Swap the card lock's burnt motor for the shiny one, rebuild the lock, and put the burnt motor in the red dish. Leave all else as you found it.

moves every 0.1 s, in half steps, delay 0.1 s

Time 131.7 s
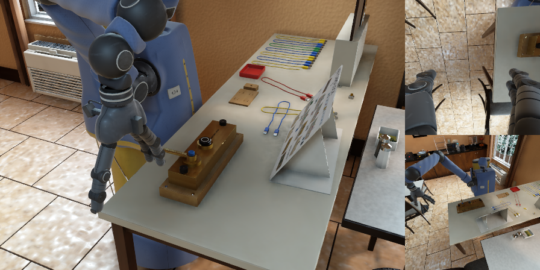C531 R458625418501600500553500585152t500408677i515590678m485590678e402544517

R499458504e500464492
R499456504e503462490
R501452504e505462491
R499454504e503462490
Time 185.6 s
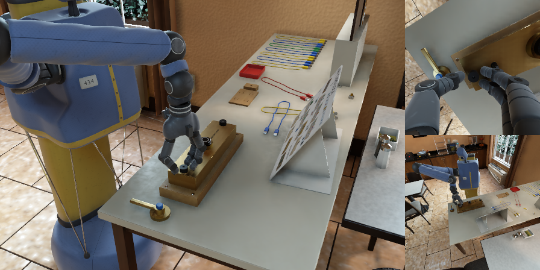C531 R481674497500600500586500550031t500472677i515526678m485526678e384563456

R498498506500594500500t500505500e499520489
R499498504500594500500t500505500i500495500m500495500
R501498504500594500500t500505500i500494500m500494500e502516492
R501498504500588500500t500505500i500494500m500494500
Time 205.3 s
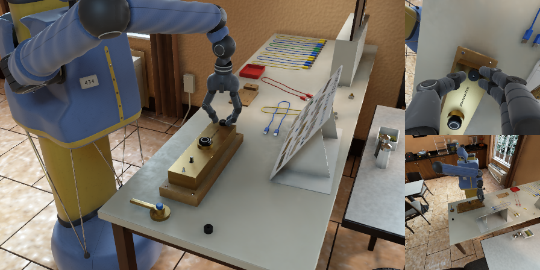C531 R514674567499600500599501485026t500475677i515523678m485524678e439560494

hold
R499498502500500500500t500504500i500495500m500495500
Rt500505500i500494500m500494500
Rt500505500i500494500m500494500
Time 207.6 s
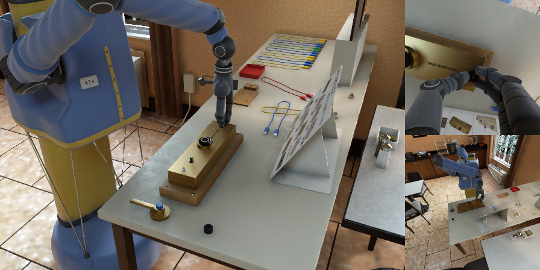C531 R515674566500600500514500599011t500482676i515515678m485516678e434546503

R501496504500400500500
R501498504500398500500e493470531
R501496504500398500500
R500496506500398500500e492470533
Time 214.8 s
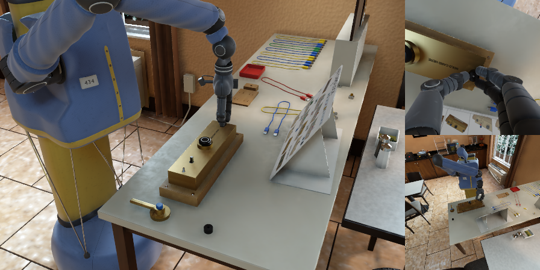C531 R515674566500600500507500600011t500482676i515516677m485516678e434546502

R501498504500400500500e494472527
R501498504502400501500
R500498506502398501500e493472531
R500498506500398500500
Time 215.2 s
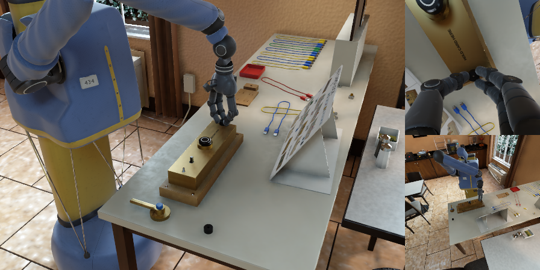C531 R515674566500600500437500578011t500482676i515516678m485516678e433539509

R500498506500398500500
R498500506500400500500e494472534
R498498506502400501500
R498498506502400501500e493474538
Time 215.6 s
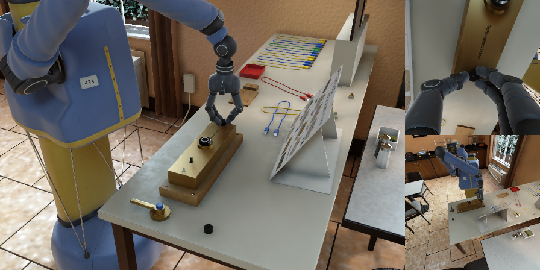C531 R515674566500600500401500513011t500482676i515516678m485516678e431532517

R498500506500400500500
R496500505500400500500
R497498503502396501500e494476540
R497498503502396501500
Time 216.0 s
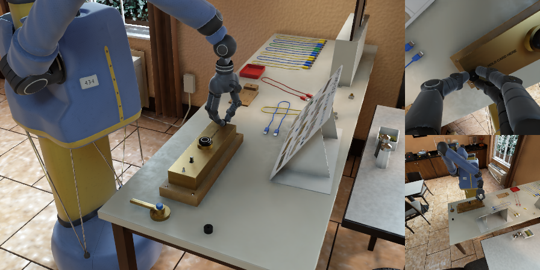C531 R515674567500600500419500442011t500482676i515516678m485516678e429526526

R497500503500396500500
R497500503500396500500e496478547
R497500503500394500500
R498500501500394500500e498482549
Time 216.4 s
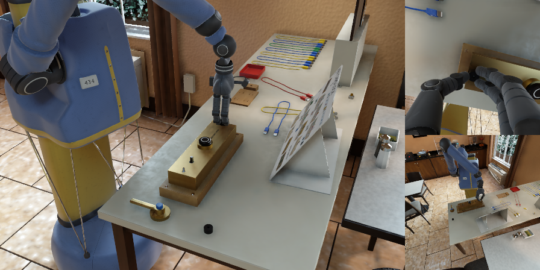C531 R515674567500600500484500401011t500482676i515516678m485516678e427520536

R498500501502394501500
R498500501502394501500e499486552
R498500499500404500500
R499500502500438500500
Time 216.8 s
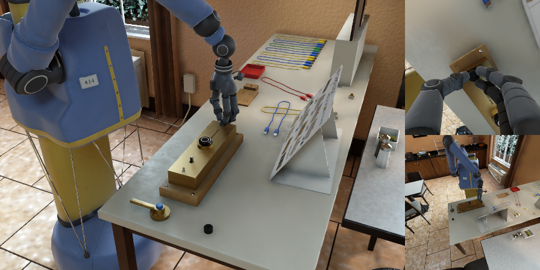C531 R514674567500600500559500419011t500482676i515516678m485516678e426516547

hold
hold
hold
Rt500507497i500495498m500494498e505506491
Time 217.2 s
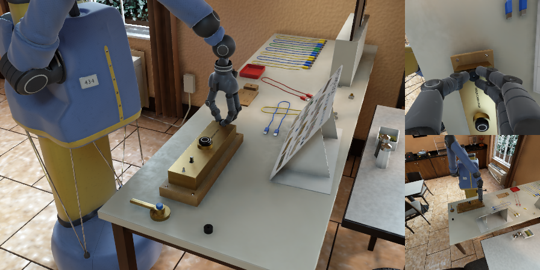C531 R514674567500600500579500438011t500482676i515516678m485516678e426515551

Rt500499500i500499500m500499500e506508479
R501500502500506500500t500498500i500501500m500501500e507510471
R501500502500518500500t500498500i500503500m500503500e507514464
R501500504498552499500t500497500i500504500m500504500
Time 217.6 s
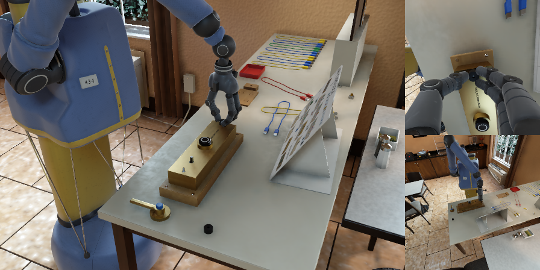C531 R514674567500600500578501437014t500480677i515516678m485517678e426516548

R501500504498588499500t500493500i500509500m500509500
R501498504500604500500t500492500i500510500m500508500
R502498501500606500500t500495500i500507500
R502498501498606499500t500499500i500502501m500502500e510524453
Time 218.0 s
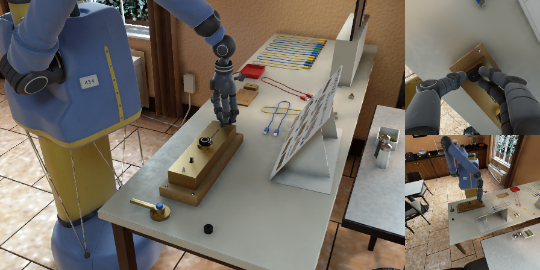C531 R515674567500600500533500406028t500474677i515524678m485525678e427520537

R501498502498606499500
R501498504498604499500i500499500m500499500
R499498502500602500500e513530456
R499498502500600500500
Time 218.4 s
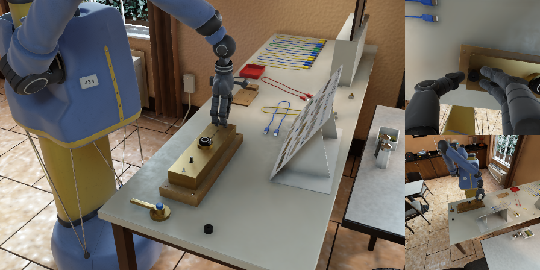C531 R515674567500600500456500410032t500472677i515526678m485527678e429525527

R502498501500600500500
R502500501499600502500e513534464
R500498500498602501500
R499496502498602499500
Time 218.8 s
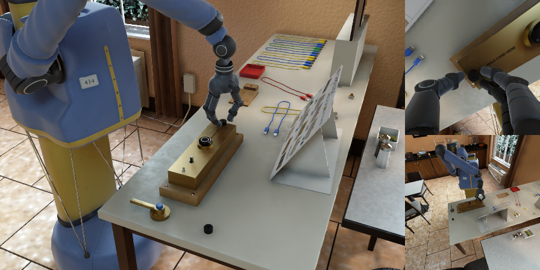C531 R515674567500600501406500465031t500472677i515526678m485526678e430531517

R499498502498600499500e513534464
R500500500499600502500
R499500502499600502500e513532471
R499500502500602500500
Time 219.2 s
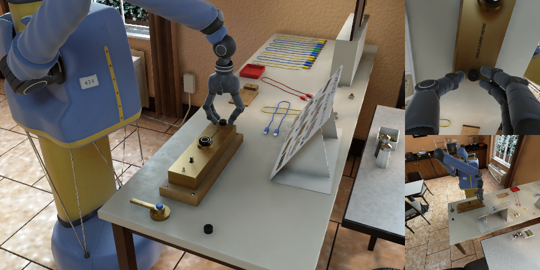C531 R515674566500600500408500539031t500472677i515526678m485526678e432538510

R497498503498600499500
R497498503498600499500e512532474
R499498502500602500500
R499500502500596500500e511532478
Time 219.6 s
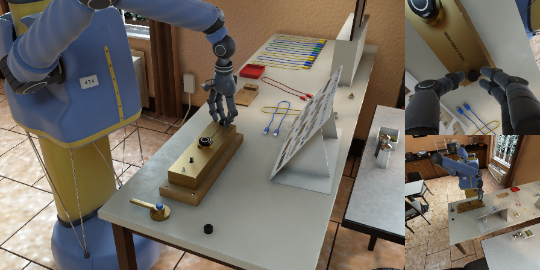C531 R515674566500600500460500592031t500472677i515526678m485526678e434545503

R498500501499590502500
R497498503499588502500e507518492
R499498504500590500500e506512494
R499498504498594499500
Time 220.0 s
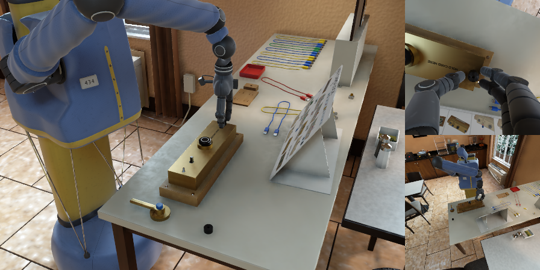C531 R515674566500600501528500596031t500472677i515526678m485526678e435550499

R499498504498594499500t500505500i500495500m500494500
R499500504500596500500e510532482
R499498504500598500500t500505500i500495500m500494500
R498498506500596500500t500505500i500495500m500494500
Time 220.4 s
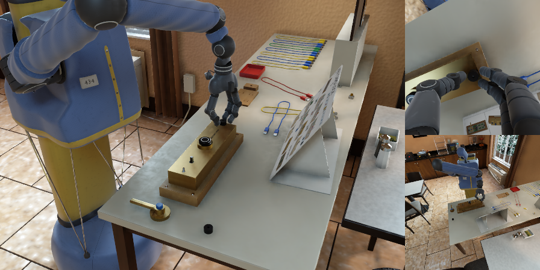C531 R514674566500600500584500554024t500476677i515523678m485522678e437555496

R499498504500594500500t500505500i500495500m500494500e510530486
R501498504500568500500t500505500i500495500m500494500e505512497
R501498504500528500500t500499500i500495500m500499499e500492506
R499498504500502500500t500505498i500498499m500495498
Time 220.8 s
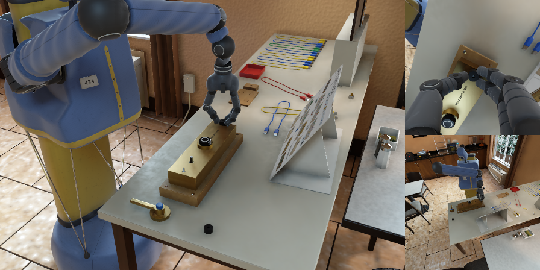C531 R514674567500600500600500493015t500480677i515518678m485518679e438560493

R499498502500490500500t500511495i500494497m500491496
R499500502500462500500t500512495m500490496e498490508
R499498502500428500500t500510496i500493497
R499496502500408500500t500510496e493474517
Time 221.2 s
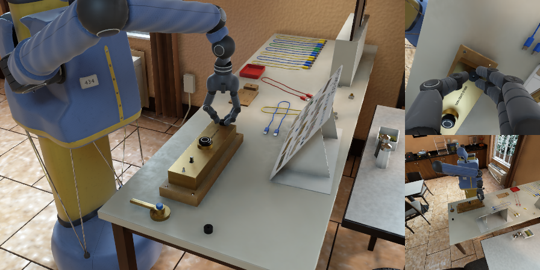C531 R514674567500600500600500503013t500481676i515517678m485516678e438557494

R501498502500404500500t500512496i500493498m500490497
R501498502500404500500t500513495i500492497m500489496e494472521
R501496502500404500500t500514495i500491497
R501498502500404500500m500489496e494472521
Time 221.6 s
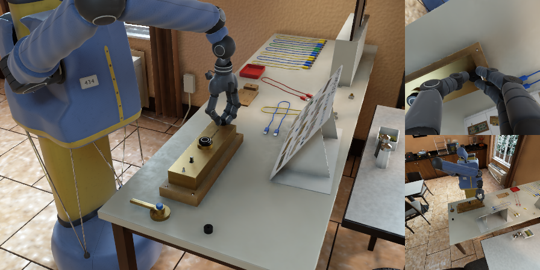C531 R514674566500600500574500567012t500481676i515516677m485516678e436551498

R501498502500402500500
R501498502500400500500e493472523
R501498504500400500500
R501498504500400500500e492472527
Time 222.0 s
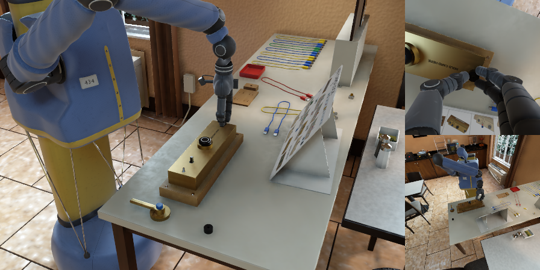C531 R515674566500600500510500600012t500481676i515516677m485516678e434544504

R501498504502400501500
R501498504502400501500e493470529
R501498504500398500500
R500498506500398500500e492472533
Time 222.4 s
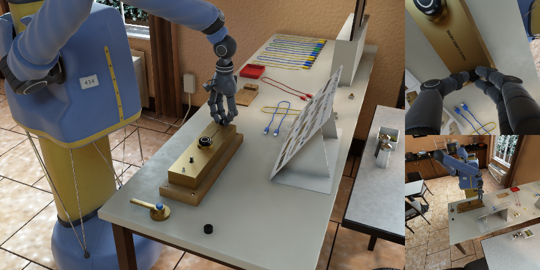C531 R515674566499600500439499579012t500481676i515516677m485516678e432538510

R500498506500398500500
R498498506502398501500e491472535
R498498506502398501500
R498498506500400500500e495474538
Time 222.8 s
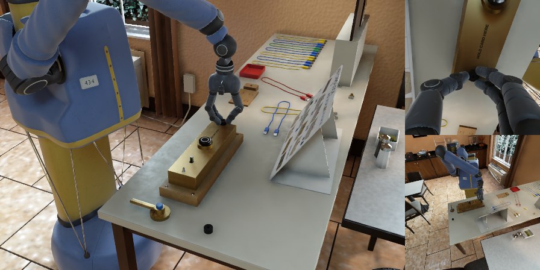C531 R515674566500600500401500516012t500481676i515516677m485516678e430531519

R498500506500400500500e494474540
R498498506502398501500
R499498504502398501500e494478542
R497500503500396500500
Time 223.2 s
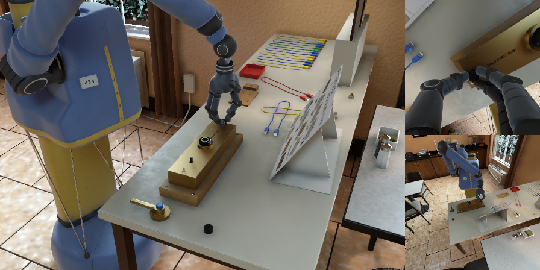C531 R515674567500600500418500443012t500482676i515516678m485516678e429525527

R497498503500396500500
R497500503502394501500e496480547
R497500503502394501500
R498498501500394500500
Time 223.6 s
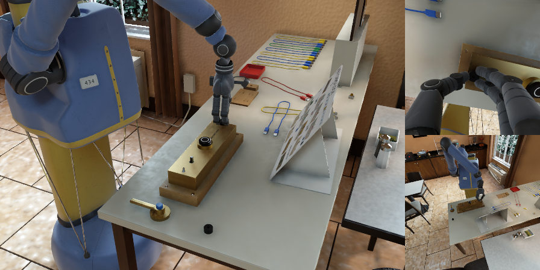C531 R515674567500600500482500402011t500482676i515516678m485516678e427520538

R498500501500396500500e499484550
R498500501500406500500
R499500502500414500500
R500500500502428501500e501498517
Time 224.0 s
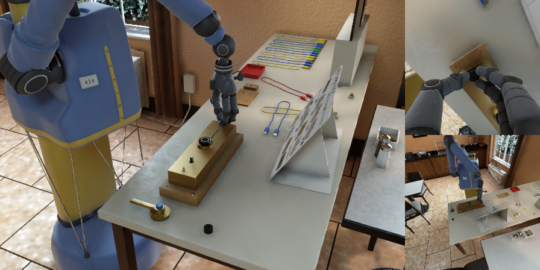C531 R514674567500600500554500416011t500482676i515516678m485516678e426515550

R500500500502462501500
R499500502500490500500
hold
hold
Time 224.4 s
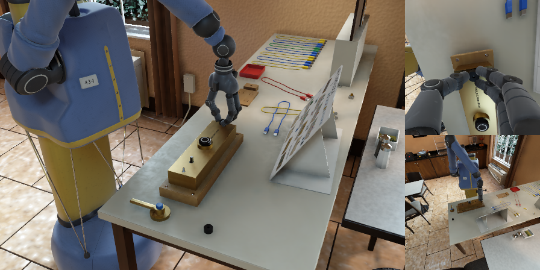C531 R514673567499600500579501438012t500482676i515516678m485516678e425515553

R501500502t500508497i500495498m500493498e504508480
Rt500501500i500499500m500499500e505510470
R501500502500508500500t500499500i500501500m500501500e506510466
R501500502500518500500t500498500i500503500m500503500e507512464
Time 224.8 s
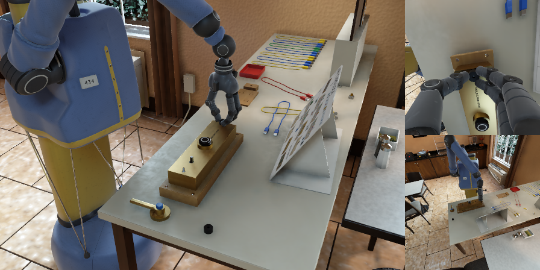C531 R514673567500600500579500438013t500481676i515516678m485516679e426515550

R501500502500552500500t500497500i500504500m500504500
R501500504498588499500t500494500i500507500m500508500
R501498504498604499500t500492499i500509500m500508499
R501498502498606499500t500495499i500506500m500505499
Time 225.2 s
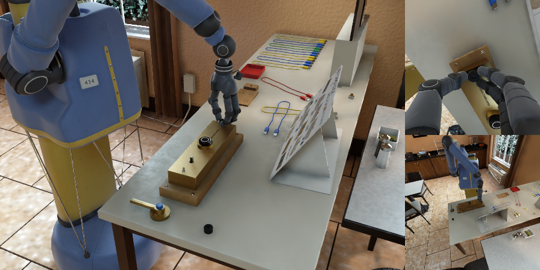C531 R515674567500600500551500414021t500477677i515521678m485521679e427518541

R501498502500606500500t500498500m500502500e511526449
R501498502500602500500
R501498502498600499500
R500498500498602499500
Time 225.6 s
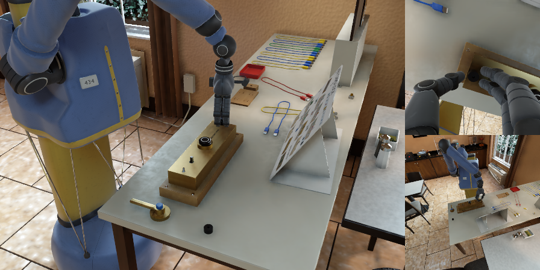C531 R515674567500600501476501403031t500472676i515526678m485526678e428523530

R501498502498602499500e512530460
R501498502500600500500
R501498502500598500500e513530464
R500498500498600501500
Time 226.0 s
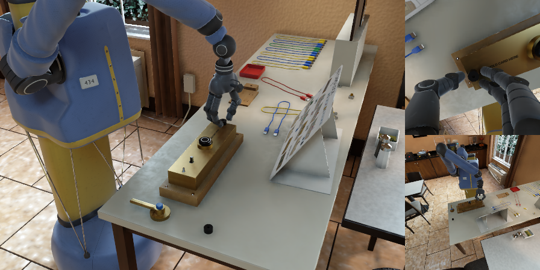C531 R515674567500600501416501446031t500472676i515526678m485526678e430530520

R500498500498602501500
R500500500500602500500e511536464
R500500500500600500500
R497498503500600500500
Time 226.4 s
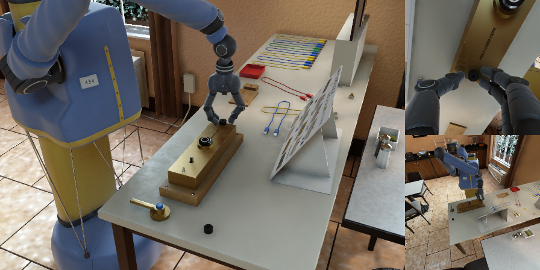C531 R515674566500600500402500519031t500472676i515526678m485526678e432536512

R498498501498600501500e513532471
R498500501498600501500
R499498504498602499500e512532474
R499500502500600500500
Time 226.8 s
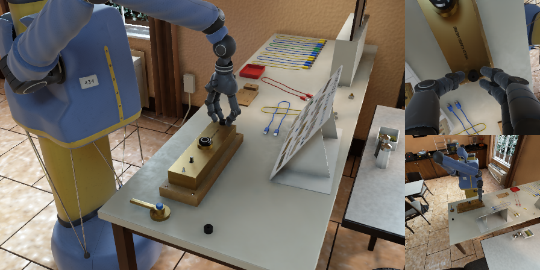C531 R515673566500600500442500581031t500472676i515526678m485526678e434543505

R499498502500600500500e509534476
R498500501500600500500
R497498503499598502500e510522488
R499498504499592502500e507510496
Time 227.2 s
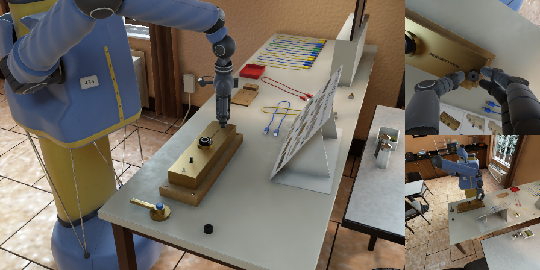C531 R515674566500600500514500599031t500472676i515526678m485526678e435550499

R498498506498588499500
R498500506498588499500t500505500i500496500m500494500
R499500502500592500500e510530482
R499498502500594500500t500505500i500496500m500494500
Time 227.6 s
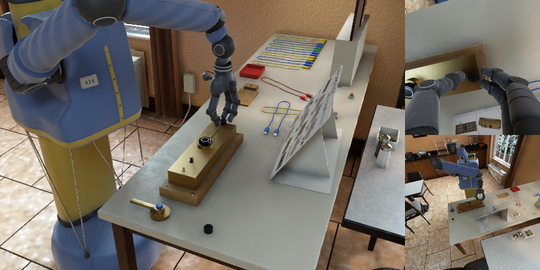C531 R514674566500600500573500568030t500473677i515526678m485525678e437554497

R498496506500596500500t500505500i500496500m500494500
R498498506500596500500t500505500i500496500m500494500e510530486
R501500504500568500500t500505500i500496500m500494499
R501498502t500499500i500496500m500499499
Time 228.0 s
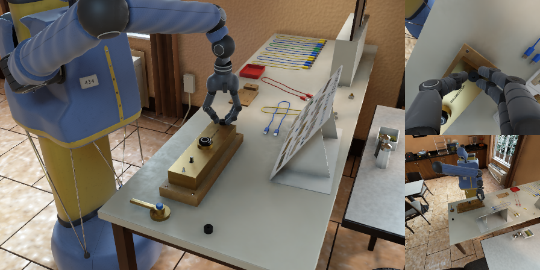C531 R514674567500600500600500504017t500480677i515521678m485519679e438560493

R501498502500502500500t500499500i500496500
R499498502498490499500i500495500
R499498502498462499500t500506498i500498499m500495499
R499498502500428500500t500511496i500496498m500492498e495482511
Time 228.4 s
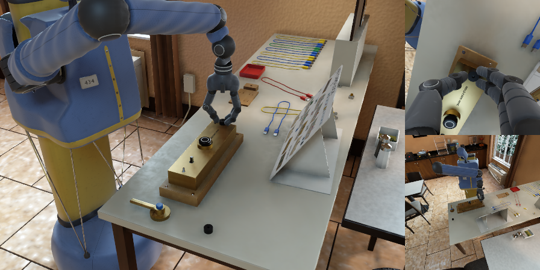C531 R514674567500600500600500494016t500479677i515517678m485518678e438560493

R499498502500410500500t500514495i500493497m500490497
R499498502500402500500t500514495i500492497m500490497e492474514
R502498501500404500500t500515494i500491496m500489496
R501498502500404500500e494474519
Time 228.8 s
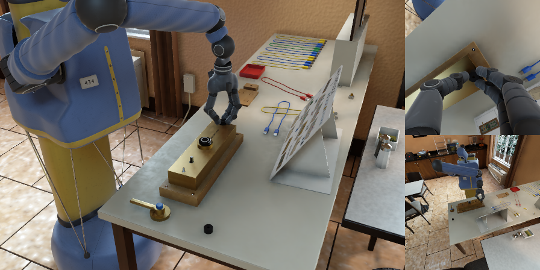C531 R514674566500600500585500553012t500482676i515516677m485516678e437555496

R501498502500404500500i500492497
R501498502500402500500e494472521
R501498502500400500500
R503498505500400500500e494470527
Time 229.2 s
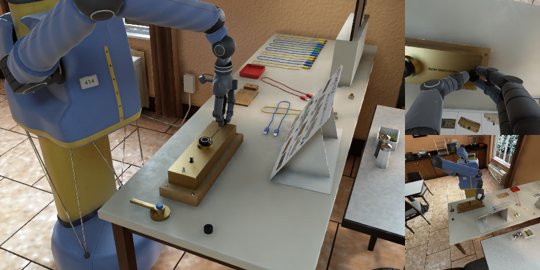C531 R515674566500600500528500596012t500482676i515516677m485516678e435549500

R501498504500400500500
R501498504500398500500
R501498504500400500500e495472530
R500498506500400500500
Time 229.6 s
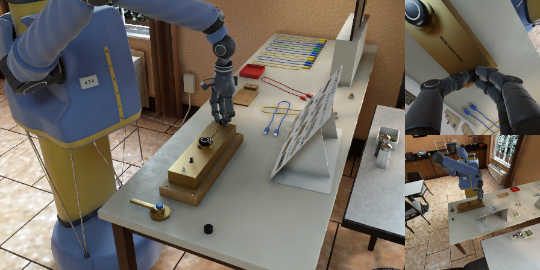C531 R515674566500600500455500589012t500482676i515516677m485516678e433542505

R500498506500400500500e494470534
R500498506500398500500
R498498506500400500500
R498498506500400500500e495474536
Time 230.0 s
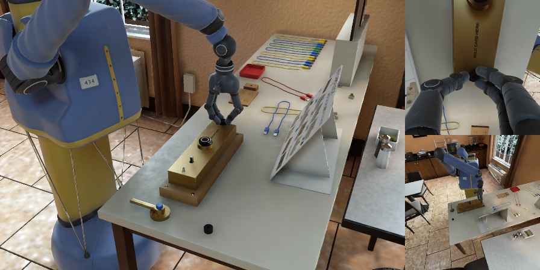C531 R515674566500600500406500534012t500482676i515516677m485516678e431535513

R498498506500400500500
R498498506500398500500e494472540
R498500506502400501500
R497498503500400500500e495476543
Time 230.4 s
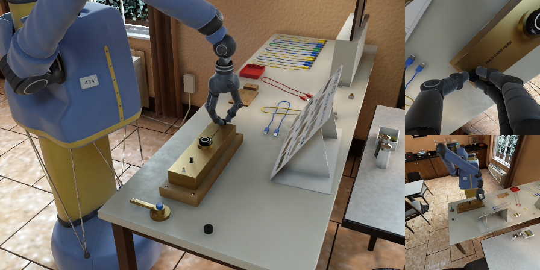C531 R515673567500600500408500460012t500482676i515516677m485516678e430528522

R497498503500398500500
R497498503500398500500e496478547
R497500503500396500500
R497500503500396500500
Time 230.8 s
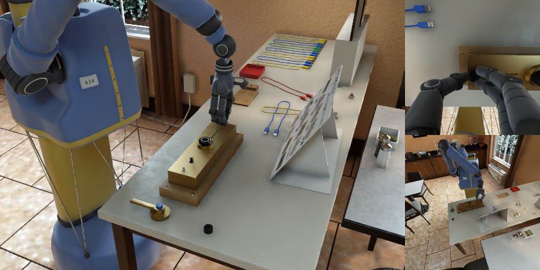C531 R515673567500600500461500408012t500482676i515516677m485516678e428523531

R498498501500396500500e498480549
R498500501502394501500
R498500501502394501500
R498498499500398500500e498486554
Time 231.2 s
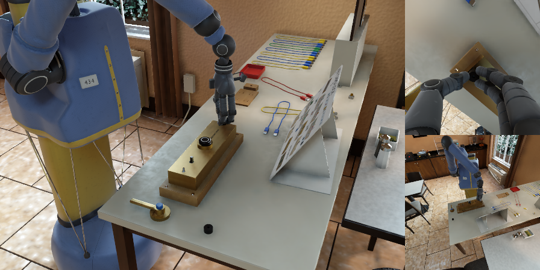C531 R515673567500600500538500408011t500482676i515516677m485516678e426518542

R500500500500430500500
R501500502500472500500
hold
hold
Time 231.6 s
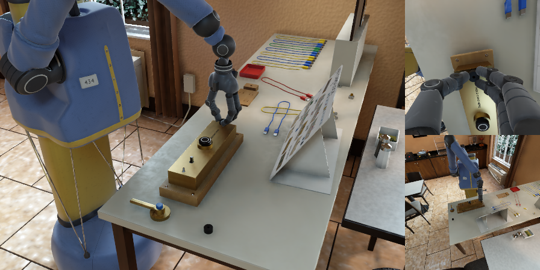C531 R514673567500600500579500438011t500482676i515516677m485516678e426515550

Rt500508497i500495498m500493498e504506487
Rt500501500i500499500m500499500e505510476
R501500502500506500500t500499500i500501500m500501500e505512468
R501500502500518500500t500498500i500503500m500503500e507514464
